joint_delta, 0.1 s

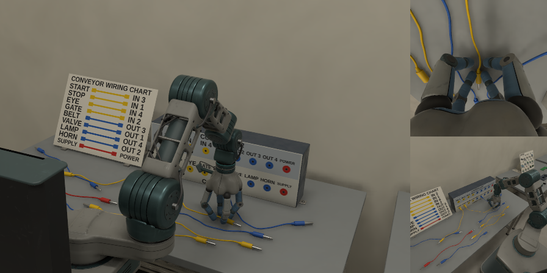R joints 79 -74 36 102 0 42 54, 492 -202 820, 0 0 -100, 51 -86 1, 27, tips 0 -26 158, 26 0 157, 0 20 160, -19 0 160. Torso joints 565. Base. Camera -749 -604 1625, 86 33 -38, 37 -93 5

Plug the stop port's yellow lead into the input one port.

R500500501500499499500485t500499500i500500500m500485493r515500493 B500500500
